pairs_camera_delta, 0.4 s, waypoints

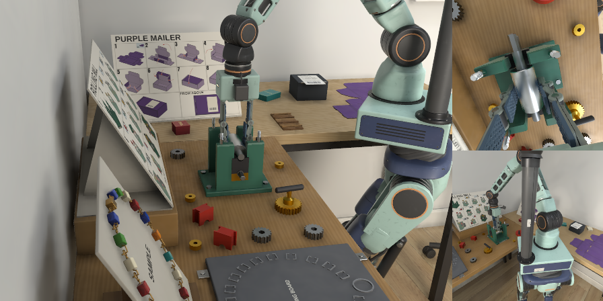R 23 -19 1322, -2 91 41, 98 -6 19, 38. Base. Camera 633, 3 -91 -41

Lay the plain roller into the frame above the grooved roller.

position x=+1 y=+1 z=+1 rotation rx=+0.2 ry=+0.3 rz=+0.2 grip=-38 | base forward=-1 left=+0 turn_left=+0.0
